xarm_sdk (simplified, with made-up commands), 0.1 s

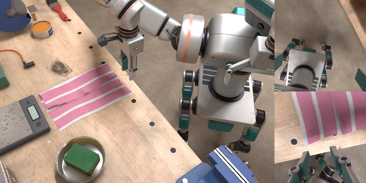R 387 -474 90, -1 -1 -100, -72 -69 1, 45. L 434 -64 163, -8 0 -100, 0 -100 0, 144. Camera 1000 -321 765, -61 -12 -78, -20 98 1
right.set_servo_cartesian([386.6, -474.2, 90.1, 179.2, -0.3, -46.0])
right.set_gripper_position(263)
left.set_servo_cartesian([433.6, -64.2, 163.4, 179.9, 4.7, 0.0])
left.set_gripper_position(850)

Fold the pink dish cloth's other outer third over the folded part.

right.set_servo_cartesian([398.1, -437.5, 92.8, 179.8, 0.1, -46.0])
left.set_servo_cartesian([433.7, -64.2, 163.2, 179.8, 4.7, 0.1])
